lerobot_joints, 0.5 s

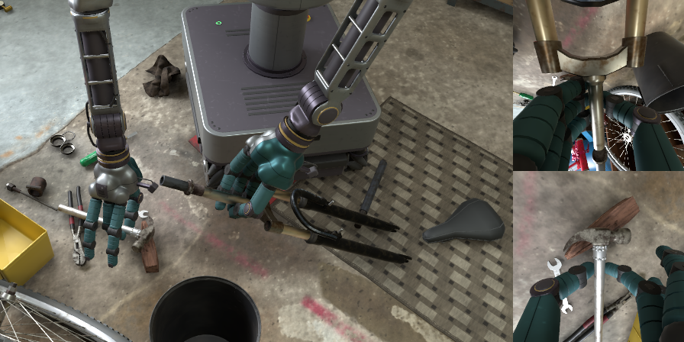R joints 65 114 6 42 -72 -2 33, 420 -517 45, 27 0 -96, 81 -54 22, 13, tips 0 -21 231, 37 125 232, 0 21 234, -37 124 232. L joints -4 106 1 70 103 9 77, 576 -231 296, 8 -50 -86, 99 -3 11, 0, tips 0 11 230, 37 -8 234, 0 -12 235, -37 -3 233. Torso joints 16. Camera 1372 -420 1402, -62 18 -76, 20 98 7
{"right_j1.pos": 65.4, "right_j2.pos": 113.9, "right_j3.pos": 6.3, "right_j4.pos": 42.4, "right_j5.pos": -72.3, "right_j6.pos": -2.0, "right_j7.pos": 33.3, "right_grip.pos": 7, "right_thumb_x.pos": 0.0, "right_thumb_y.pos": -20.7, "right_thumb_z.pos": 231.1, "right_index_x.pos": 36.8, "right_index_y.pos": 124.8, "right_index_z.pos": 231.8, "right_middle_x.pos": 0.0, "right_middle_y.pos": 21.0, "right_middle_z.pos": 234.0, "right_ring_x.pos": -36.8, "right_ring_y.pos": 124.0, "right_ring_z.pos": 231.9, "left_j1.pos": -4.2, "left_j2.pos": 106.1, "left_j3.pos": 0.8, "left_j4.pos": 70.5, "left_j5.pos": 102.7, "left_j6.pos": 9.4, "left_j7.pos": 77.4, "left_grip.pos": 0, "left_thumb_x.pos": 0.0, "left_thumb_y.pos": 11.1, "left_thumb_z.pos": 230.3, "left_index_x.pos": 36.8, "left_index_y.pos": -8.4, "left_index_z.pos": 234.0, "left_middle_x.pos": 0.0, "left_middle_y.pos": -11.6, "left_middle_z.pos": 234.8, "left_ring_x.pos": -36.8, "left_ring_y.pos": -3.1, "left_ring_z.pos": 233.3, "t1.pos": 16.1}

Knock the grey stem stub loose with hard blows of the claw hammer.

{"right_j1.pos": 67.2, "right_j2.pos": 114.6, "right_j3.pos": 10.4, "right_j4.pos": 41.5, "right_j5.pos": -79.8, "right_j6.pos": 0.0, "right_j7.pos": 36.0, "right_grip.pos": 0, "right_thumb_x.pos": 0.0, "right_thumb_y.pos": -3.5, "right_thumb_z.pos": 223.7, "right_index_x.pos": 36.9, "right_index_y.pos": 124.4, "right_index_z.pos": 231.9, "right_middle_x.pos": 0.0, "right_middle_y.pos": -6.7, "right_middle_z.pos": 221.5, "right_ring_x.pos": -36.9, "right_ring_y.pos": 124.1, "right_ring_z.pos": 231.8, "left_j1.pos": -4.2, "left_j2.pos": 105.6, "left_j3.pos": 0.8, "left_j4.pos": 71.0, "left_j5.pos": 102.6, "left_j6.pos": 9.4, "left_j7.pos": 77.4, "left_grip.pos": 0, "left_thumb_x.pos": 0.0, "left_thumb_y.pos": -3.9, "left_thumb_z.pos": 223.1, "left_index_x.pos": 36.9, "left_index_y.pos": 0.6, "left_index_z.pos": 230.0, "left_middle_x.pos": 0.0, "left_middle_y.pos": -1.3, "left_middle_z.pos": 230.5, "left_ring_x.pos": -36.9, "left_ring_y.pos": 3.9, "left_ring_z.pos": 230.0, "t1.pos": 16.6}
